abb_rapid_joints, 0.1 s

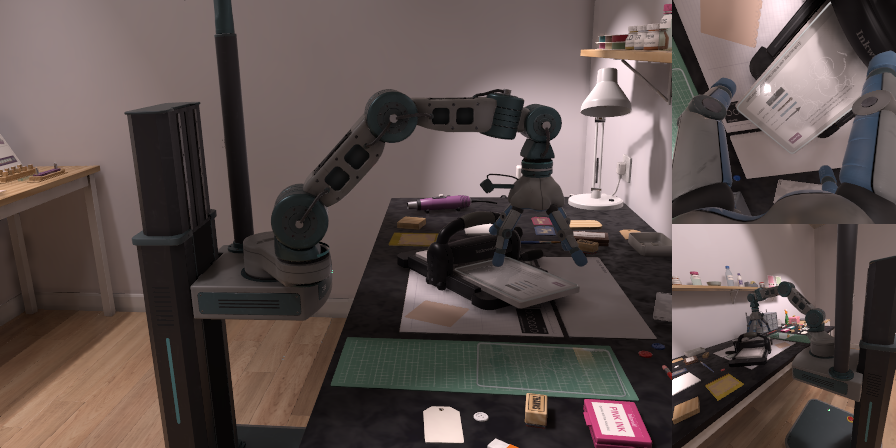R joints 54 -64 37 66 1 77 -26, 623 -57 121, 0 -1 -100, 83 56 0, 160, tips 0 -91 158, 124 0 138, 0 91 158, -123 0 139. Torso joints 470. Base. Camera 418 -1303 534, -15 95 -27, 99 15 -5
MoveAbsJ [53.9,-63.8,36.6,66.3,1.4,77.2,-25.6], vmax, fine, tool0;
g_MoveTo 160.4;
Set_thumb [0.0,-90.9,157.6];
Set_index [124.1,0.0,138.1];
Set_middle [0.0,91.3,157.8];
Set_ring [-123.4,0.0,138.7];
Set_torso [470.0];
Set_base [0.0,0.0,0.0];

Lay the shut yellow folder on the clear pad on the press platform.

MoveAbsJ [52.6,-62.4,35.3,64.9,2.0,79.9,-26.2], vmax, fine, tool0;
Set_thumb [0.0,-90.2,157.6];
Set_index [124.3,0.0,138.6];
Set_middle [0.0,90.9,158.0];
Set_ring [-123.3,0.0,138.3];
